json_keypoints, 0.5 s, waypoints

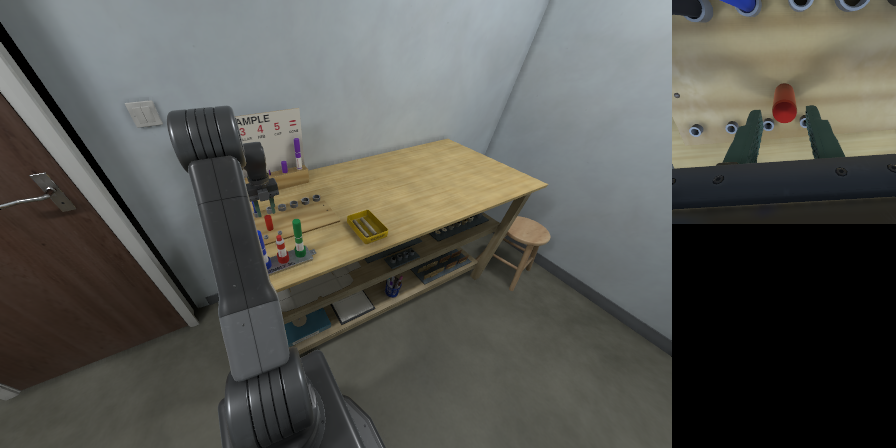R 669 -138 913, 0 0 -100, -2 -100 0, 41. Base. Camera -92 -39 1471, 67 -35 -65, -46 -89 0
{"arm": {"points": [669.6, -138.0, 1033.4, 670.0, -107.6, 913.3, 668.6, -168.5, 913.4]}, "base": [0.0, 0.0, 0.000]}

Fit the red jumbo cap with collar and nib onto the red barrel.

{"arm": {"points": [668.5, -138.5, 988.7, 669.2, -108.1, 868.7, 667.8, -169.0, 868.7]}, "base": [0.0, -0.1, 0.000]}
